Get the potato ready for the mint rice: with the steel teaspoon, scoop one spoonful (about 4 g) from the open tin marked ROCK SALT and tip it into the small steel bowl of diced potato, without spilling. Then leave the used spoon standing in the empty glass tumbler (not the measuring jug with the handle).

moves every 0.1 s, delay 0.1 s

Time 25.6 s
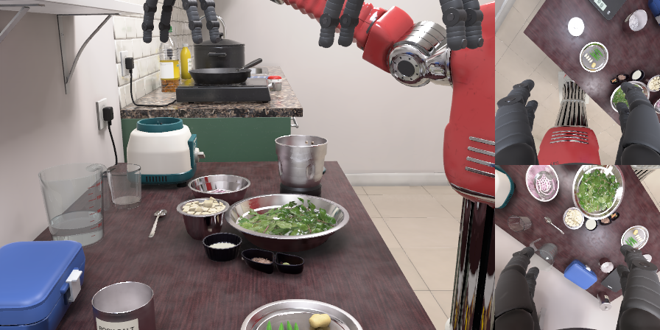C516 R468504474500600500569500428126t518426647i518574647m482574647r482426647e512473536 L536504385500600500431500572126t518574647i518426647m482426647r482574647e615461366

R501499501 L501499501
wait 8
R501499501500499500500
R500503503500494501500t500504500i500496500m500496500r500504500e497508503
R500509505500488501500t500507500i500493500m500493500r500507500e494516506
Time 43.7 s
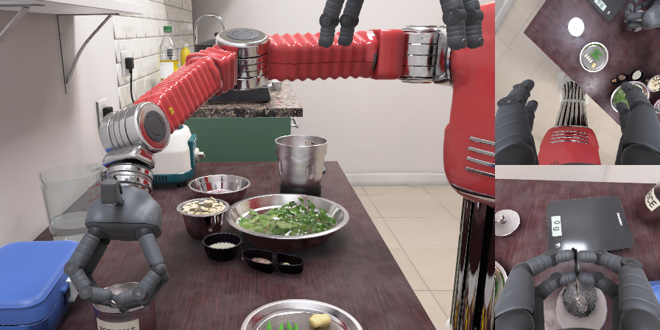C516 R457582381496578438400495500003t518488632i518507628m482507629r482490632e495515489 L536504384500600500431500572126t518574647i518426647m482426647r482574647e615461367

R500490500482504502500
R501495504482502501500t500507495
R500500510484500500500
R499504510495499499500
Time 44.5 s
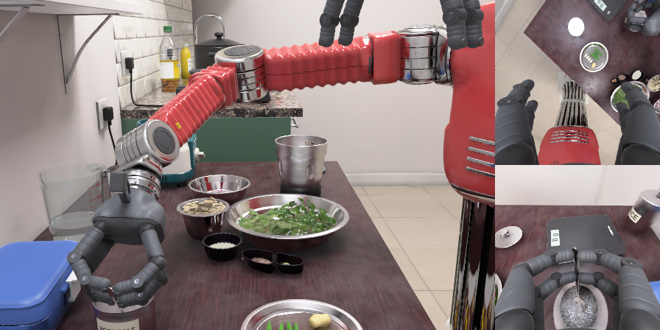C516 R456581383494563423400495504003t518489632i518507628m482507629r482491632e494522500 L536504384500600500431500572126t518574647i518426647m482426647r482574647e615461367

R500505506514496498500
R501501499516498499500
R502500492518500500500
R501497488519501502500t500507494
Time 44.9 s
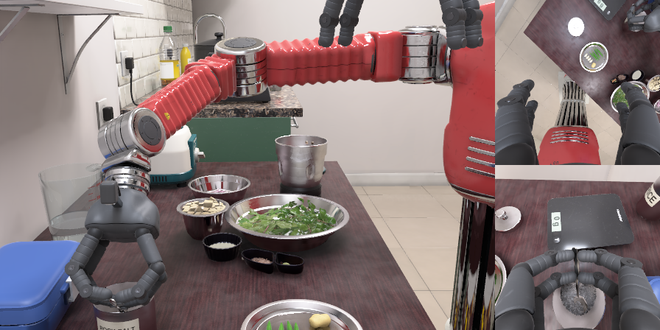C516 R456584385500579438400498498003t518489632i518508628m482508629r482491632e495518491 L536504385500600500431500572126t518574647i518426647m482426647r482574647e615461367

R501497489519502504500e510483455
R501497491519502505500i500496501m500495498e513485455
R501498492518502505500e516491456
R501496492517502504500i500495499m500494497
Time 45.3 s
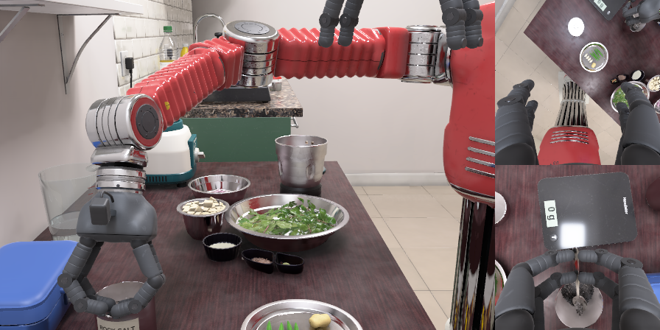C516 R456584381495593463400494499004t518489631i518509630m482508630r482491631e499511472 L536504384500600500431500572126t518574647i518426647m482426647r482574647e615461367

R501492491516501504500t500504496i500496498m500496497r500506495
R502486492511501504500t500503497i500496498m500497497r500505496
R502483494507501503500
R500483496505500502500
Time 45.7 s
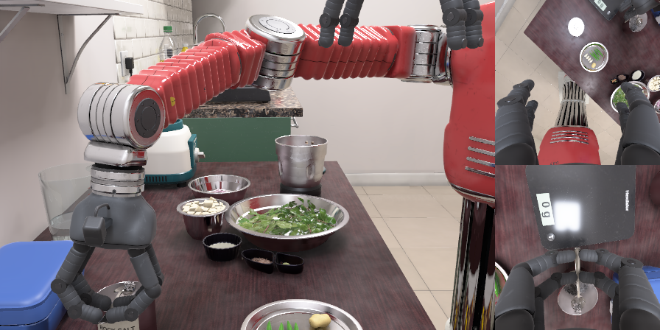C516 R456582377489598484401488499004t518491629i518510631m482509631r482492630e507510455 L536504384500600500431500572126t518574647i518426647m482426647r482574647e615461367

R501487496504500502500i500494496m500494496
R501492497t500503499i500492495m500493496r500505497
Rm500492496r500506497
hold
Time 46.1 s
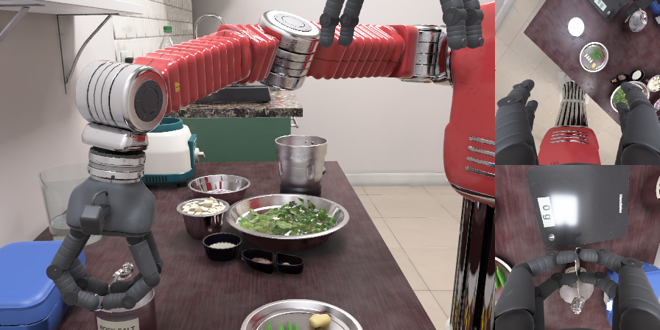C516 R456576376486599490401486498003t518491628i518510632m482510631r482492629e512510449 L536504384500600500431500572126t518574647i518426647m482426647r482574647e615461367

Ri500491494m500492495
hold
hold
hold
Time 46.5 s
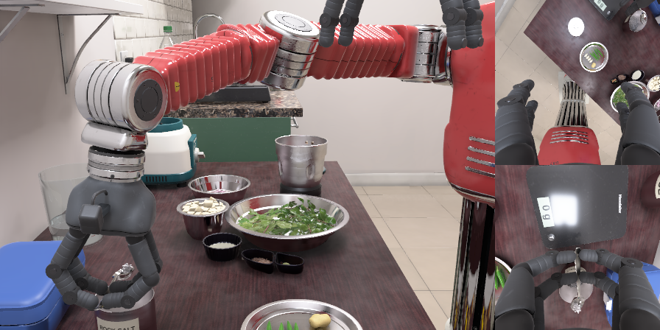C516 R456576376486598490401486498003t518491628i518510632m482509631r482492630e512510449 L536504384500600500431500572126t518574647i518426647m482426647r482574647e615461367

hold
hold
Rt500503500i500490493
hold
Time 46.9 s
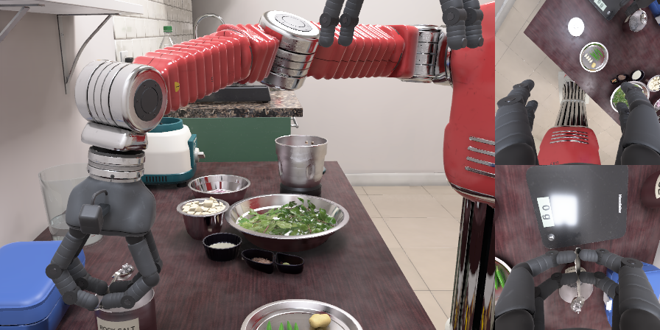C516 R456577376486598490401486498003t518491628i518510632m482509631r482492630e512510449 L536504384500600500431500572126t518574647i518426647m482426647r482574647e615461367

R502500502498498501500
R505503503496494504500
R507506506494491506500
R509509506491489507500
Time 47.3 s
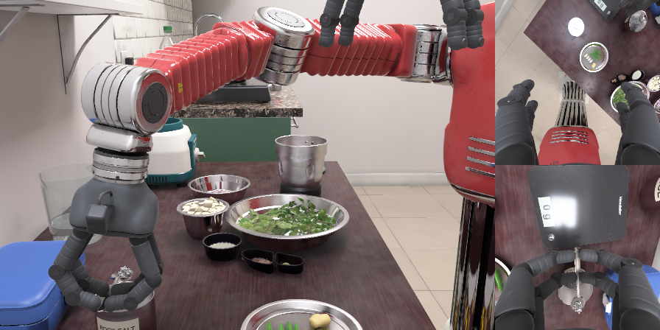C516 R457578376484598487402483495004t518490630i518510631m482509630r482491630e508507454 L536504384500600500431500572126t518574647i518426647m482426647r482574647e615461366

R510510507489488508500
R510510507488488508500
R509506506487490505500
R506500505484494501500
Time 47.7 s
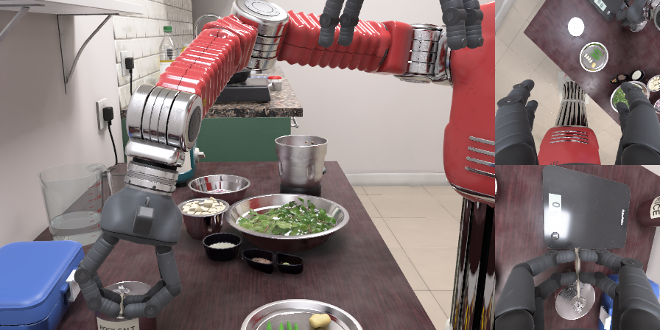C516 R460582378476592469406470482004t518490630i518510631m482509630r482491631e500503471 L536504385500600500431500572126t518574647i518426647m482426647r482574647e615461366

R502495504482497497500
R501493503482499495500
R500492503482500494500
R500493503482500494500
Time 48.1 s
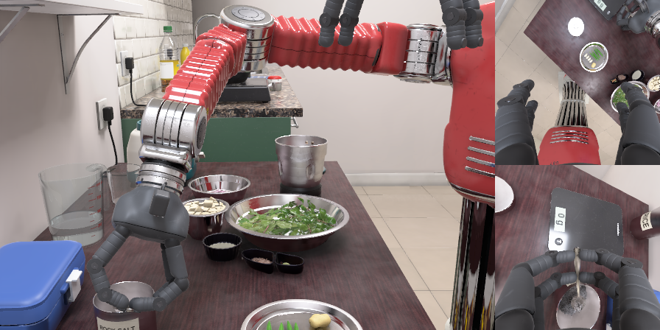C516 R462581379480581445407467485004t518490630i518510631m482509630r482491631e496506486 L536504385500600500431500572126t518574647i518426647m482426647r482574647e615461366

R500493503482499494500
R500493504482499495500
R499493505482500495500
R499493506482500494500
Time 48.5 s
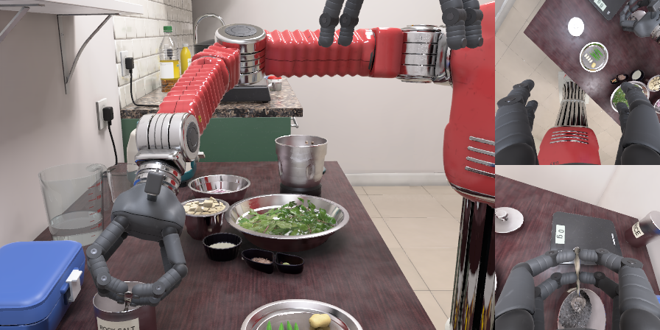C516 R462578380487565425404473492004t518490630i518510631m482509630r482491631e494514498 L536504385500600500431500572126t518574647i518426647m482426647r482574647e615461366

R499495507482500494500
R498500509482500495500e507543523
R498503510487500497500e507534517
R500504505500500500500t500503499i500490493e501503503
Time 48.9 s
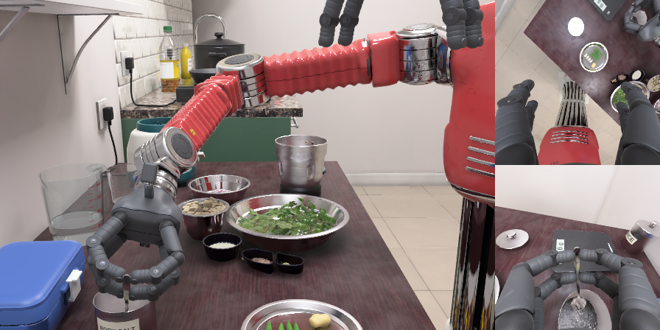C516 R461576382492544411402480499004t518490630i518510631m482509630r482491631e496529509 L536504385500600500431500572126t518574647i518426647m482426647r482574647e615461366

R501504500511499503500e495477489
R501504499515498504500e494468484
R499506503515498503500
R498505506515496502500
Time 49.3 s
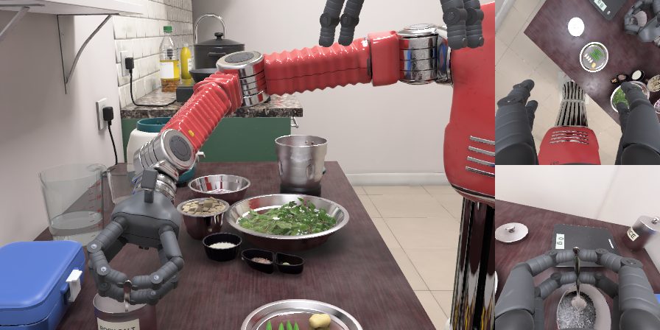C516 R460579383492552415403478496004t518489631i518509630m482509630r482491631e495525507 L536504384500600500431500572126t518574647i518426647m482426647r482574647e615461367

R498503508513495500500
R498502509509495499500
R499501507507496499500
R502500499510500503500
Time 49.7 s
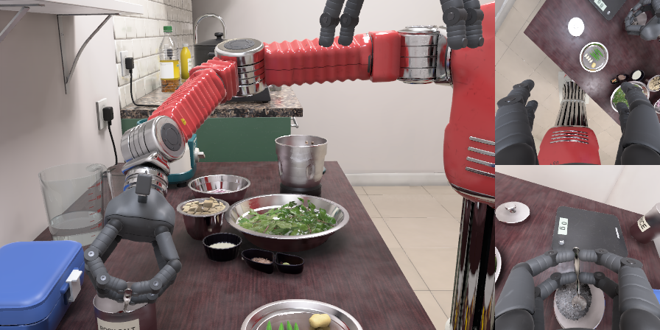C516 R459582387496567426403478485004t518489631i518509630m482509630r482491631e494520503 L536504384500600500431500572126t518574647i518426647m482426647r482574647e615461367

R504499492513503507500
R505498489514504509500
R504500491514504509500t500505497i500491494m500494497r500508495
R503500491514503509500
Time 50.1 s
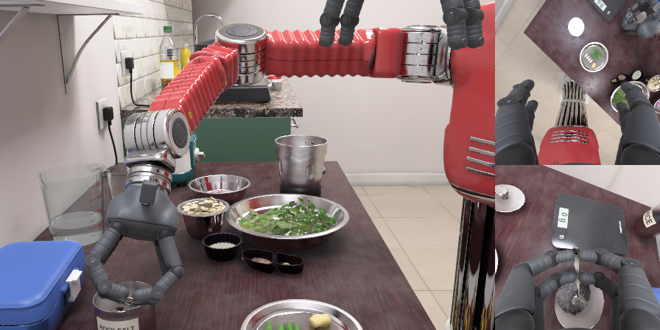C516 R460583385489578438405474483004t518489631i518509630m482509630r482491631e494512494 L536504384500600500431500572126t518574647i518426647m482426647r482574647e615461367

R503500492515502508500
R503500492515501507500
R503499493515501506500e510487465
R503498493516500505500
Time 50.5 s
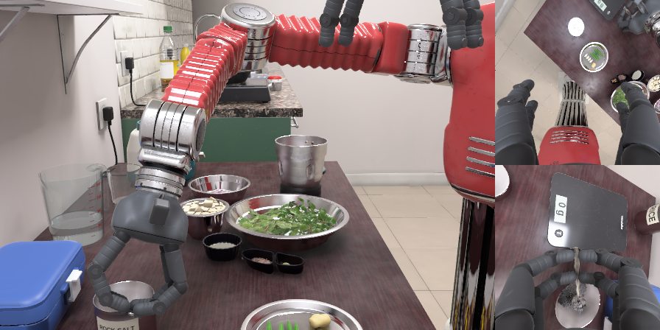C516 R461584381477587457408466480004t518489631i518509630m482509630r482491631e497504481 L536504384500600500431500572126t518574647i518426647m482426647r482574647e615461367

R503495493516500505500
R504492492516500505500
R504489492515500505500
R504488493513500504500
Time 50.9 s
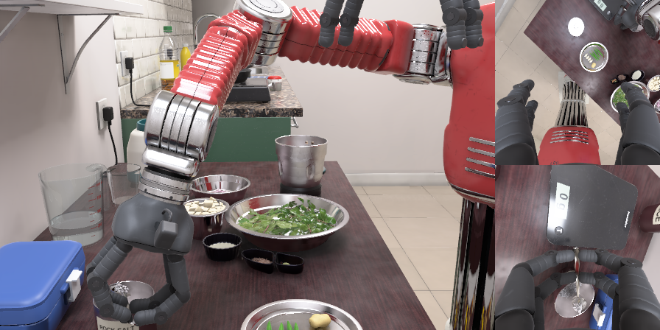C516 R462583379470593479411465472004t518489631i518509630m482509630r482491631e503501466 L536504385500600500431500572126t518574647i518426647m482426647r482574647e615461367

R503490495509500503500
R501495498504500502500
hold
hold
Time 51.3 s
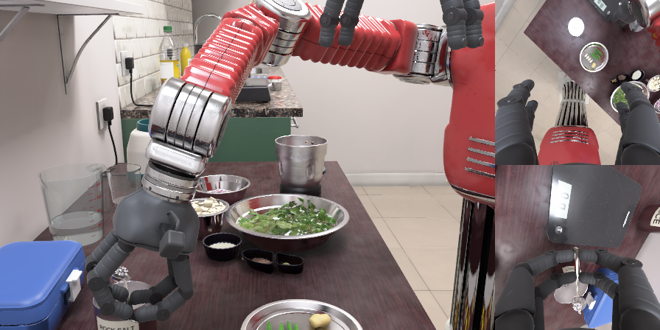C516 R462580377466594491412465467004t518489631i518509630m482509630r482491631e508500456 L536504384500600500431500572126t518574647i518426647m482426647r482574647e615461367

hold
Ri500492494m500495498r500509494
R501498501
hold
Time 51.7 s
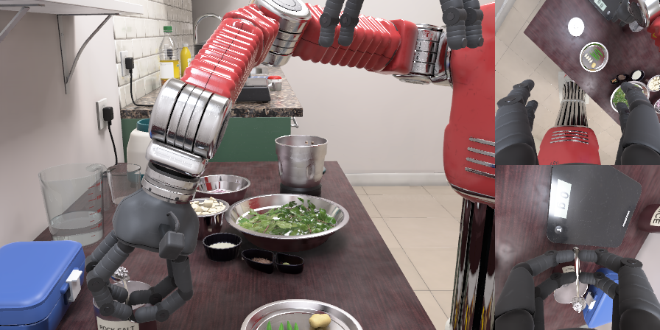C516 R462580377466594491412465467004t518489631i518509630m482509630r482491631e508500456 L536504384500600500431500572126t518574647i518426647m482426647r482574647e615461367

hold
hold
hold
hold
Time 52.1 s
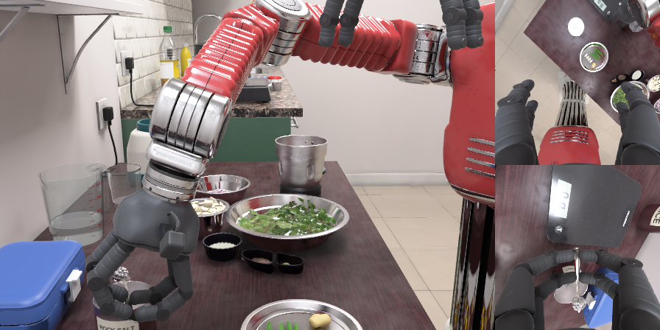C516 R463580377466594491412465467004t518489631i518509630m482509630r482491631e508500457 L536504384500600500431500572126t518574647i518426647m482426647r482574647e615461367

R498499501498502496500
R496500502495504492500
R495501504492505489500
R494502505491506487500
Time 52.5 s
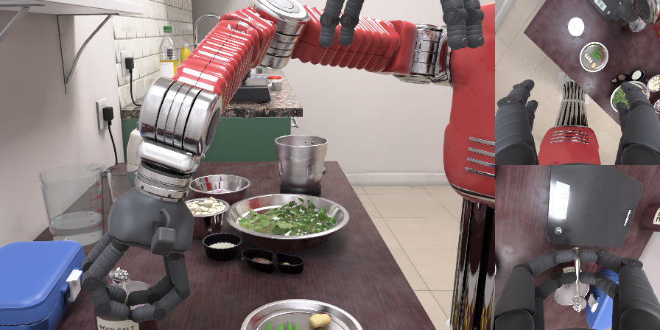C516 R462580377471595489410469471004t518489631i518509630m482509630r482491631e507502458 L536504384500600500431500572126t518574647i518426647m482426647r482574647e615461367

R493501504490507486500
R494502503490506486500
R494501504490506486500
R496501504489505487500
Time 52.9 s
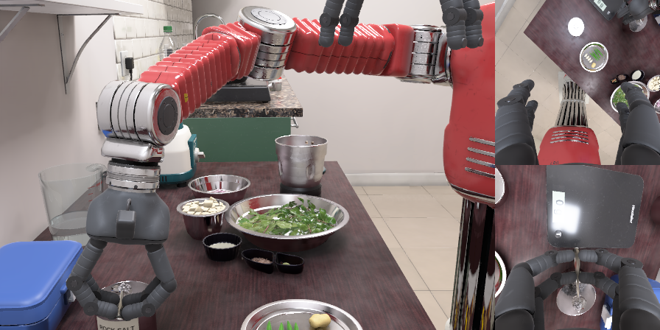C516 R459582378490597477403485483004t518489631i518509630m482509630r482491631e503508463 L536504384500600500431500572126t518574647i518426647m482426647r482574647e615461367

R497499504486502490500
R498496504484500492500
R499494504483499493500
R500494503483498495500
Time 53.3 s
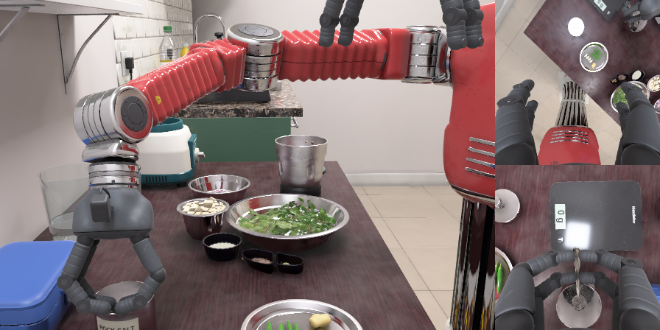C516 R458582379504591459401499488004t518489631i518509630m482509630r482491631e499514472 L536504385500600500431500572126t518574647i518426647m482426647r482574647e615461367

R500495503485498496500
R501496503488499496500
R501496502493499498500
hold
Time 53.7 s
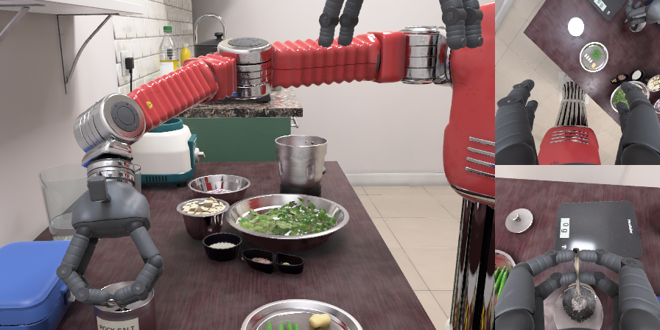C516 R458580380512579440401504486004t518489631i518509630m482509630r482491631e496519482 L536504385500600500431500572126t518574647i518426647m482426647r482574647e615461367

R501498500500500500500
hold
hold
Rt500505496i500492495m500495499r500509493
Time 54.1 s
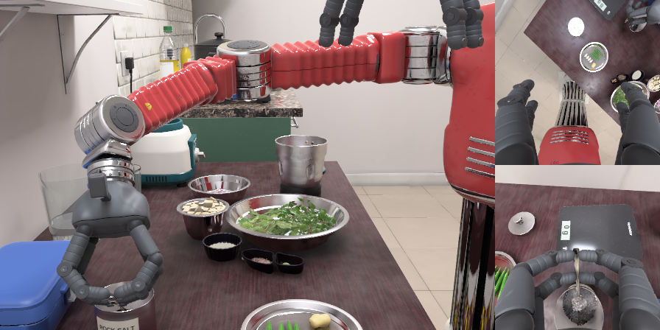C516 R458579379512578438401504485004t518489631i518509630m482509630r482491631e496519483 L536504384500600500431500572126t518574647i518426647m482426647r482574647e615461367

hold
R501499502498500499500
R500500504493498498500
R499500507488497496500
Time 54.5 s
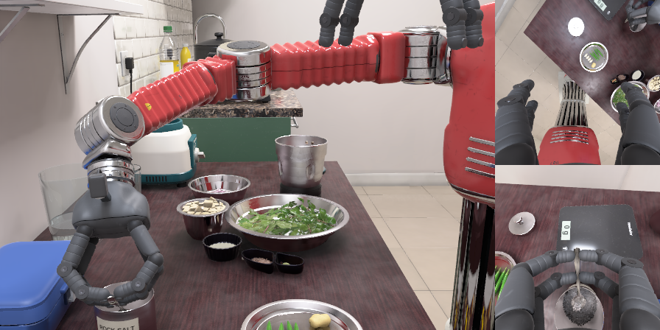C516 R458580380513577437401504485004t518490629i518510630m482509631r482491630e496520484 L536504384500600500431500572126t518574647i518426647m482426647r482574647e615461367

R499500510484497495500
R499501510488497496500
R499504508500498498500
R500505506510500501500t500504499i500491494m500494497e500488493
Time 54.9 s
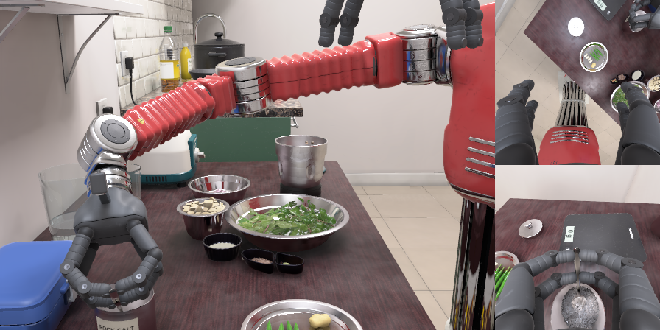C516 R457580383520563425402507480004t518490629i518510630m482509631r482491630e496528491 L536504385500600500431500572126t518574647i518426647m482426647r482574647e615461367

R500506507513502503500
R500504506513502504500
R501501499514501503500
R502499491516501503500
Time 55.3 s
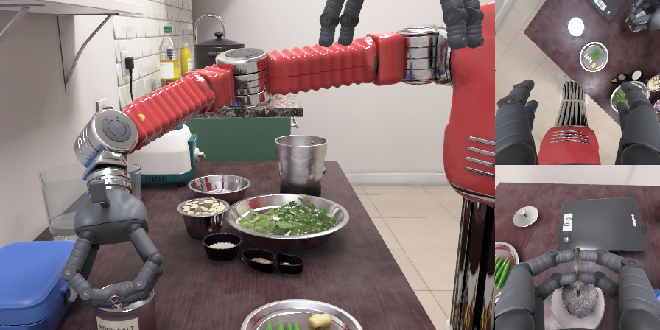C516 R457584386517575436402507482004t518490630i518510630m482509631r482491630e495523488 L536504385500600500431500572126t518574647i518426647m482426647r482574647e615461367

R502498489517501504500
R502497490517501505500
R502498492517502505500
R502498492516502505500
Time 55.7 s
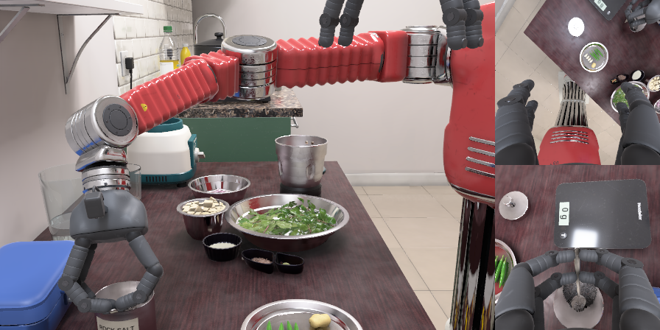C516 R457584382512589456401506485004t518490630i518510630m482509631r482491630e499517473 L536504384500600500431500572126t518574647i518426647m482426647r482574647e615461367

R502496492516501506500
R502493493514501506500
R502487495508501504500
R501483497503501503500
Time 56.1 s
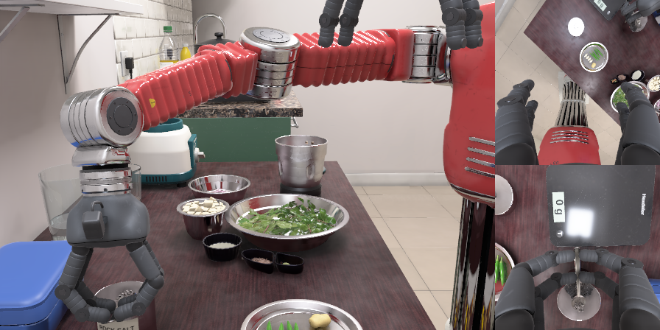C516 R458583379503597478401501488004t518490630i518510631m482509631r482491630e507515456 L536504384500600500431500572126t518574647i518426647m482426647r482574647e615461367

R501482498501501502500
R502484498
R501485498500500501500
R501489499
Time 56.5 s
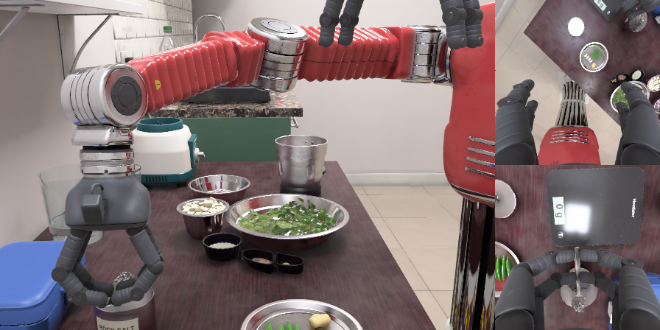C516 R458577378500598481401498489004t518490630i518510631m482509631r482491630e508511454 L536504384500600500431500572126t518574647i518426647m482426647r482574647e615461367

hold
hold
hold
R500498501
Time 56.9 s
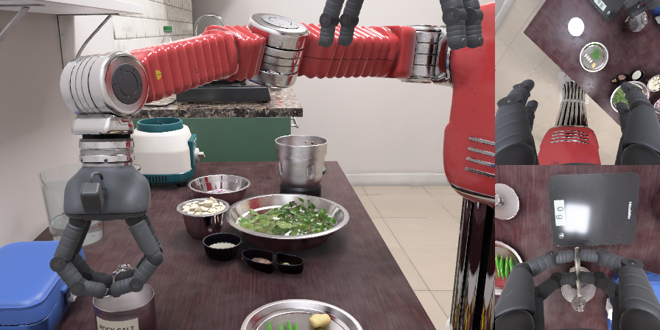C516 R458574378500598481401498489004t518490630i518510631m482509631r482491630e508510454 L536504384500600500431500572126t518574647i518426647m482426647r482574647e615461367

R500498504500501501500
R501498508501502501500
R501498515502504501500t500503499i500490493m500493496r500508495
R500499521502506501500
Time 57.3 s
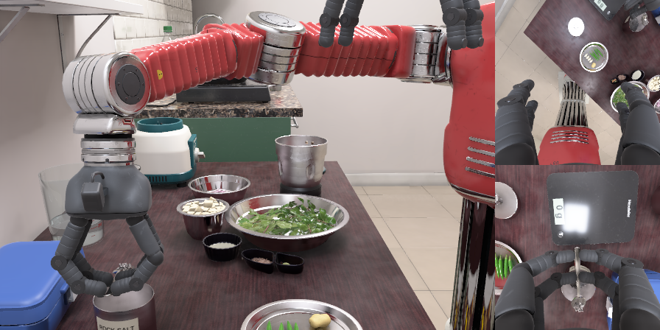C516 R458574379499598481400497491004t518490630i518510631m482509631r482491630e506508457 L536504384500600500431500572126t518574647i518426647m482426647r482574647e615461367

R500499527503508502500
R500499532504510502500e489484530
R500499535504511502500e491482530
R501499535504510502500
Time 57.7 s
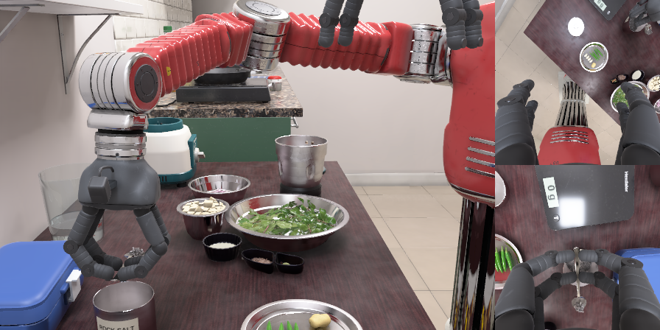C516 R457575390494599486400494503004t518490630i518509630m482509631r482491631e501503469 L536504385500600500431500572126t518574647i518426647m482426647r482574647e615461367

R500500535505510502500
R500500535505510501500
R500499535504510501500
R500500534504510501500
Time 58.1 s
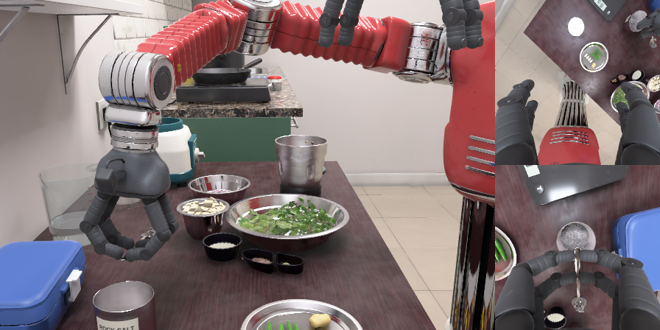C516 R457575406489599494402491517004t518489630i518509630m482509631r482491631e498497481 L536504384500600500431500572126t518574647i518426647m482426647r482574647e615461366

R500500534504510501500e495502523
R500502533504510500500
R500502532504510500500
R500501532504510500500e498503522
